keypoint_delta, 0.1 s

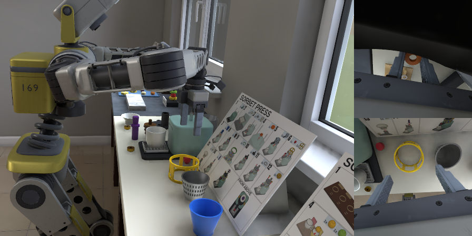R 64 316 928, 0 100 0, 38 0 -92, 87. L 123 450 1531, -1 100 0, 21 0 -98, 31. Base. Camera 497, 2 30 95, 100 -8 0

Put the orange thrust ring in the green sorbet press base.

R500500500 L502449492497500505503500494 B500500500
